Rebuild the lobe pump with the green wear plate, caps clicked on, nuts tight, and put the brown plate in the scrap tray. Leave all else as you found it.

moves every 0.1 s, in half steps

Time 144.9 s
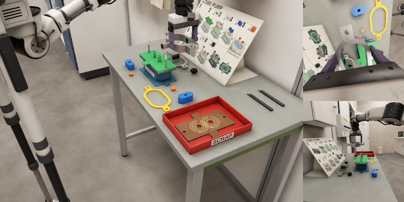C535 R530612505501600499410501457092e444564541

R410462557e419484551
R413474555e417486545
R427506546e432502538
R448536533502498502500e452516529
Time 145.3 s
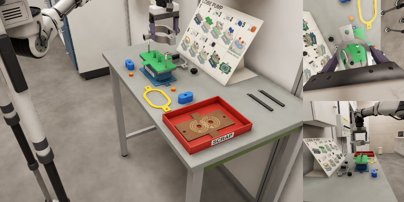C535 R510607518501600499410501457092e427563552

R471546518e475520519
R488536507502500502500e492512508
R496516502
hold
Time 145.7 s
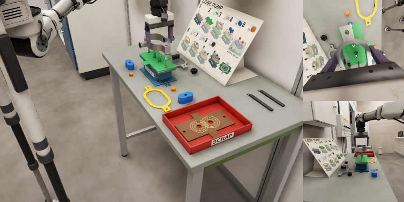C535 R507617520500600499410500457092e423567555

hold
hold
hold
R498490498504500502500
hold
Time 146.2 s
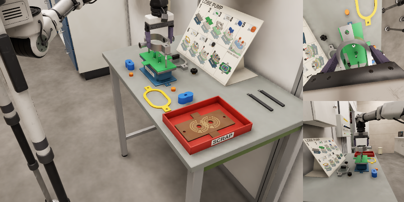C535 R507617520500600500410500457092e424566555

hold
hold
R498500502
R498508502
R498512500
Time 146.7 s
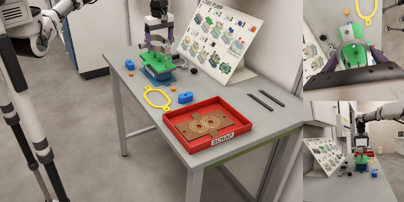C535 R506618520500600500410500457092e424567555

R498508500
R498500500
hold
hold
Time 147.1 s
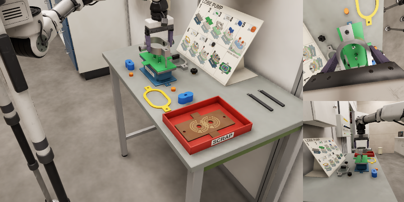C535 R506621520500600500410500457092e424568555

R498504500
R498518500
R498530500
R500534500
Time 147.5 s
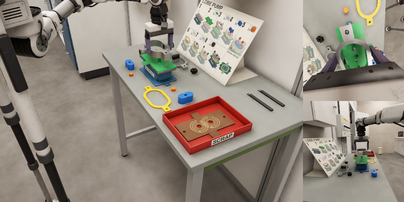C535 R506626520500600500410500457092e424571556

R500532500
R498528498
R498522500
R498512500
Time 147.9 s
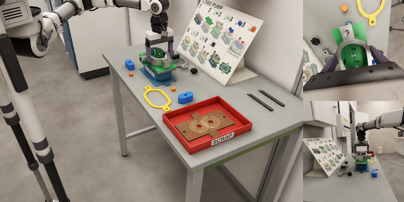C535 R506633520500600500410500457092e424574557

R498500500
hold
hold
R498502500500500500512
hold
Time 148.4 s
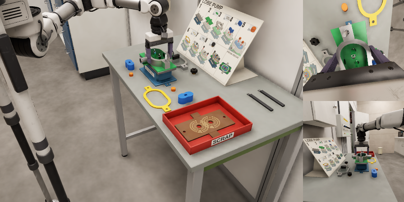C535 R506635520501600500410501457092e424575557

hold
hold
hold
hold
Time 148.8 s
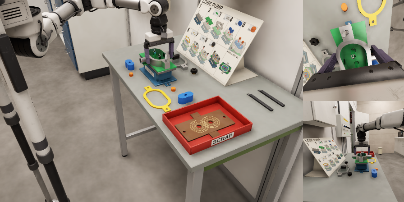C535 R506635520500600500410500457104e424575557

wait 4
R502502500
hold
hold
hold
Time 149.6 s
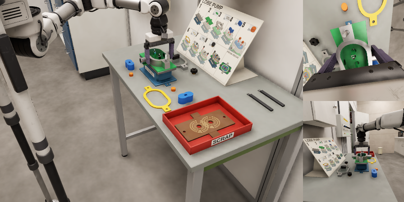C535 R506635520500600500410500457104e424575557

R500484500
R500466500
R500442496500498500500
R505428490500492502460
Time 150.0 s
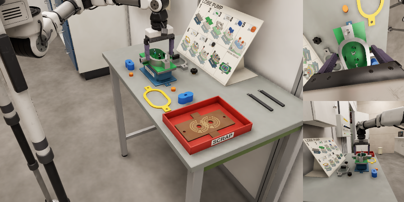C535 R506628520500600500410500456104e424572556

R514440475500476500460
R523464457500460500460
R532490438500442500500
R541508422500428500500
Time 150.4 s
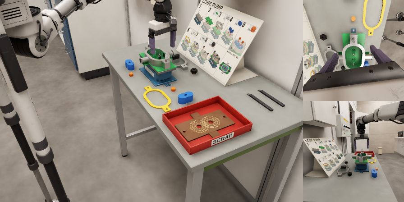C535 R511620511500600500426500433091e430565551

R543518412500420500460
R545520411500416500469
R545520411500414500500
R547520411500414498500
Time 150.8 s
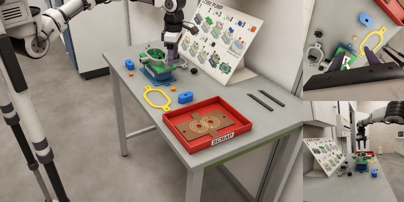C535 R521624492499600500478500402064e445563541

R545520413500418498500
R543524416500422498500
R534538434500438500500
R523552455500456500500
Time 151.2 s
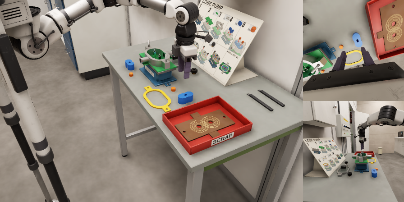C535 R530630475499600500533500405046e457563528

R511550479500476498500
R504538492
R500522498
R500508500500500500500
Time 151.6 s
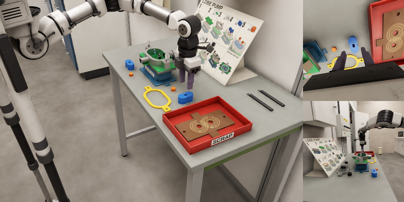C535 R531639472500600500543500410046e460567526

hold
hold
hold
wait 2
R502516500
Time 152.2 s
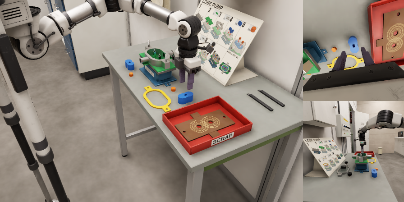C535 R531639472500600500543500410046e460567526

R502536500
R502554500
R500562500
R500550500
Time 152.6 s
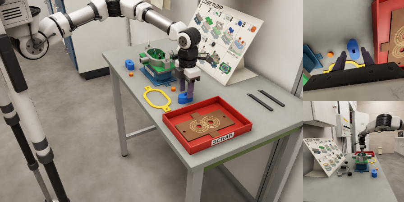C535 R531650472500600500543500410046e462572526

R500532500
R500514500
R500504500
hold
R500500500500498500460
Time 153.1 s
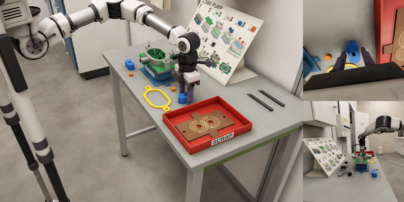C535 R531653472500600500543500410046e462574526

R500500500500498500460
R500500500500500500460
hold
hold
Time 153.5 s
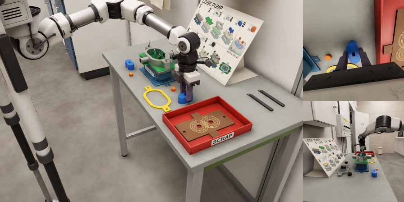C535 R531653472500600500543500410033e462574526

R500500500500500500467
hold
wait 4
R500482500
R500462502
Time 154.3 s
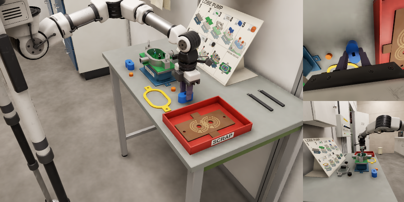C535 R531651472500600500543500410033e462573526

R496432506
R491412513
R484402527
R478404541e462460528
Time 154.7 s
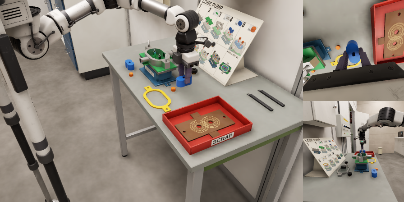C535 R529632476500600501543500410033e458564529

R473414556e452464537
R466426568e449482545
R459438578e445498553
R455450585
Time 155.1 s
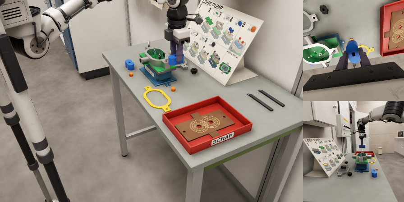C535 R521617491501600500543500410033e447560538

R455458589
R455464589
R454472591
R455484587
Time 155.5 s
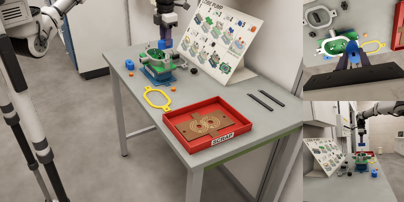C535 R513610509501600500543500410033e431557548

R464516572
R475544551
R488552527
R495542512
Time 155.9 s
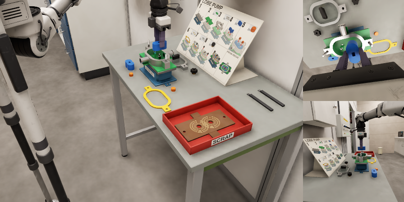C535 R507618520500600500543500410033e423561553

R498524502
hold
hold
hold
R500508498
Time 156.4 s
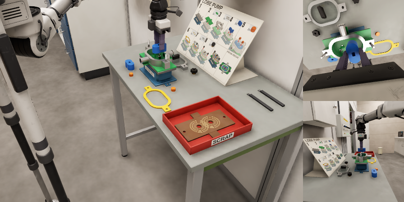C535 R506620520500600500543500410033e423562554

R500516498
R500520498
R500518500498502500500
R500516500
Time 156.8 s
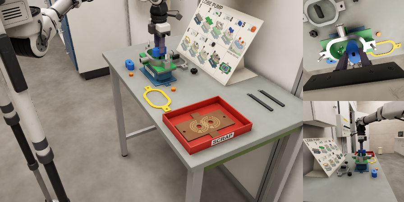C535 R506624520500600500543500410033e423564554

R500516500500500500500
R500516500
R500514500
hold
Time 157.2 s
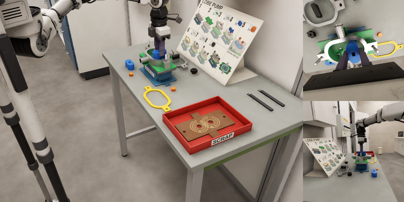C535 R506627520500600500543500410033e423566555

hold
hold
R500514500
R500528500
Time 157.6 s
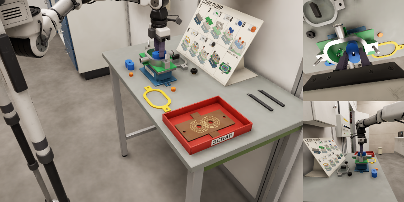C535 R506629520500600500543500410033e423566555

R500530500
R500522500
R500510500
hold
R500502500
hold
R500502500500500500510
R500502500500500500506
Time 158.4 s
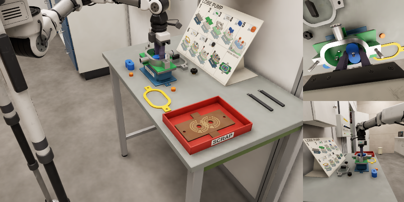C535 R506633520500600500543500410033e423568555

hold
hold
hold
hold
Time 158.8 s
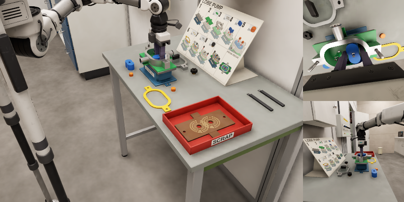C535 R506633520500600500543500410039e424568555

R500500500
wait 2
R500484500
R500466500
R496452502500504500500
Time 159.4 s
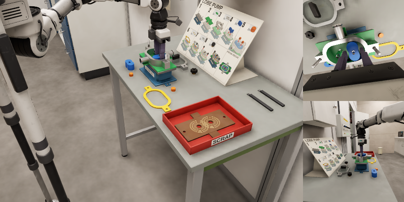C535 R506628520500600500542500409039e423567555

R492452506500510502507
R477470517500528500500
R460494530500550500500
R439508542500572500500
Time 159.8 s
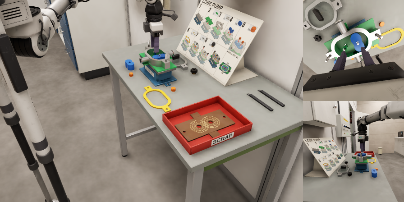C535 R500623525500600500516500401046e418565557

R425512552500590502500
R416512557500602502500
R414514559498606500500
R414514557498604500500
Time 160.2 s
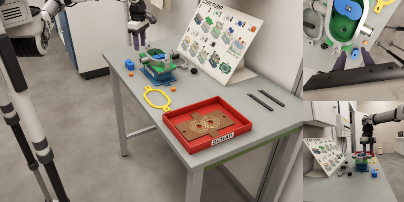C535 R482626537501600500445500417046e398571562

R421516553500598502500
R437532542500578502500
R456548529500554500500
R477550517500530500500e472538502
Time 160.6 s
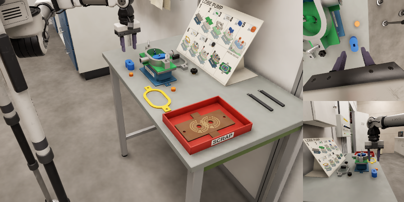C535 R470634545501600500411500454046e382579564

R492540508
R500524502500502502500
R500508500
hold
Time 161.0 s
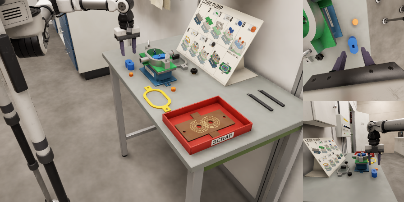C535 R470638545500600500410500457046e382583564

hold
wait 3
R500516500
R500536500
R500554502
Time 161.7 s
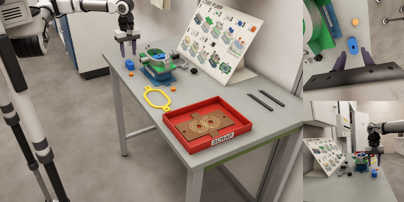C535 R470642545500600500410500457046e382584564

R500562502
R500550500
R500532500
R500514500
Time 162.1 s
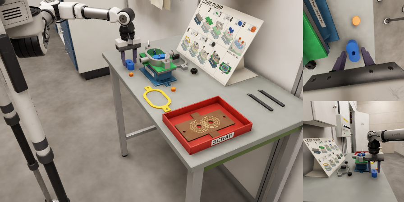C535 R470652546500600500410499457046e382589564

hold
hold
R500500500500500500460
R500500500500502500460
R500500500500502500460
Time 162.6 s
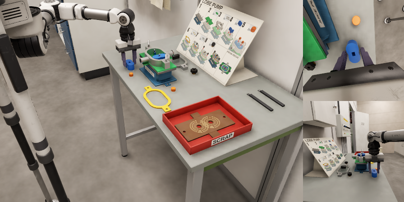C535 R470653546500600500410500457042e382589564

R500500500500500500460
R500500500500498500490
R500500500500500500490
R500500500500500500490
hold
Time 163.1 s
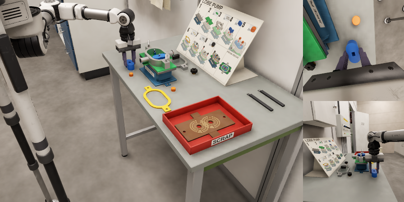C535 R470653546500600500410500457033e382589564

hold
hold
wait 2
R500482500
R502460500
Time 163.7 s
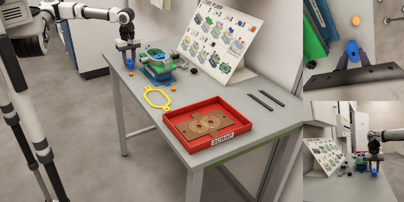C535 R470650546500600500410500457033e382589564

R508432496
R517410491
R531402484
R547406479e556458497
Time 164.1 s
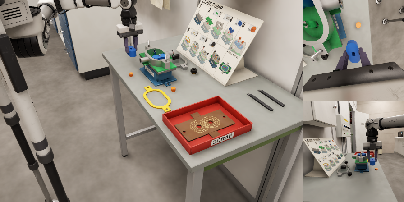C535 R473634544500600500410500457033e386580564

R564416472
R576428465500502500500
R583438461
R582448463
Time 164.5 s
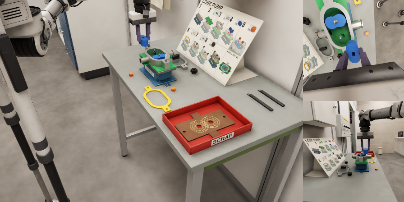C535 R491616536499600500410499457033e403571562

R570474468500500498500
R554502475
R533524486
R514534495
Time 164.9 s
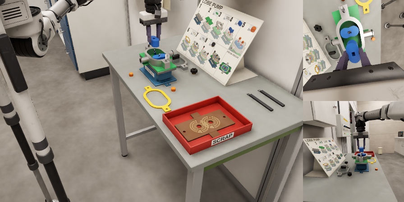C535 R501618532500600500410500457033e416570559

R504524498
hold
hold
hold
R500508502
